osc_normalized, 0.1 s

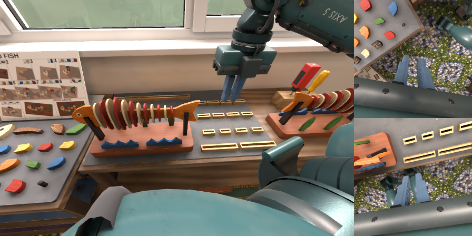R 309 -278 969, 0 1 -100, -34 -94 -1, 12. L 343 310 990, 1 1 -100, -92 -39 -1, 17. Base. Head -24 45. Camera 104 -33 1173, 65 -29 -71, -41 -91 0

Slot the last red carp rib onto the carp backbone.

[-0.029, -0.052, 0.001, 0.000, 0.000, 0.000, 0.78, 0.000, 0.000, 0.000, 0.000, 0.000, 0.000, 0.69, 0.000, 0.000, 0.000, 0.000, 0.000]
